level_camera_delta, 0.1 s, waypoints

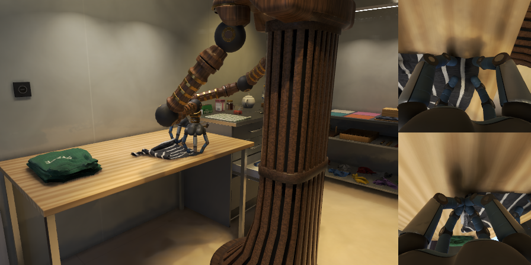R -155 483 1862, -24 94 -25, 5 -24 -97, 1, tips 0 -11 175, 11 0 174, 2 9 174, -10 -2 174. L -25 500 1691, 0 100 0, 100 0 2, 57, tips 0 38 179, 38 0 178, 0 -38 179, -37 0 178. Base. Camera 1319, 0 22 98, 100 0 0

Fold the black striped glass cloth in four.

R500500500501500499499t500522484i467500473m499467473r531502474 L500503500499500499495t500495500i496500500m500505500r504500500 B500500500
